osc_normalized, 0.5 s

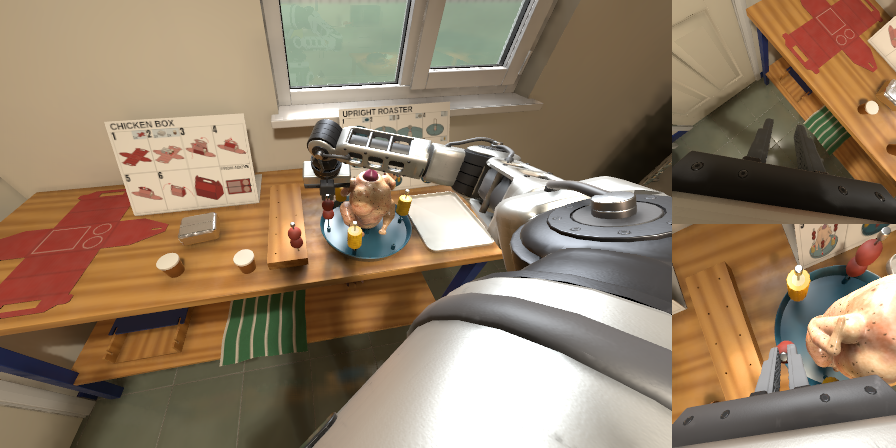R 513 -363 150, 29 -22 -93, -61 -80 0, 11. L 466 371 284, 50 7 -86, 14 -99 0, 30. Base. Head -40 45. Camera 103 -52 552, 54 -45 -71, -64 -77 0

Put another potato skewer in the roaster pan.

[0.014, 0.012, -0.110, 0.000, 0.000, 0.000, 0.83, 0.000, 0.000, 0.000, 0.000, 0.000, 0.000, 0.45, 0.000, 0.000, 0.000, 0.000, 0.000]
